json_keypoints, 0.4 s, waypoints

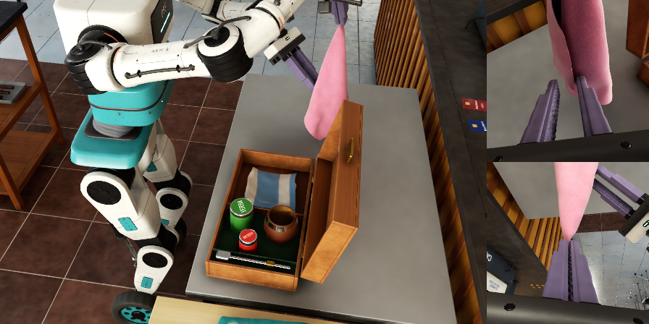R 580 48 404, 22 54 -81, -93 37 0, 2. L 543 100 171, 68 -39 -62, -50 -87 -1, 24. Base. Camera 451 -1074 973, -7 72 -69, 99 10 0
{"right": {"points": [553.6, -17.2, 501.8, 590.1, 43.7, 404.5, 569.9, 51.8, 404.4]}, "left": {"points": [460.9, 146.1, 245.2, 531.6, 80.7, 170.4, 553.5, 118.8, 170.6]}, "base": [0.0, 0.0, 0.000]}

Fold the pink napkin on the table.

{"right": {"points": [553.6, -17.2, 501.9, 591.2, 43.3, 404.5, 568.8, 52.3, 404.4]}, "base": [0.0, 0.1, 0.000]}
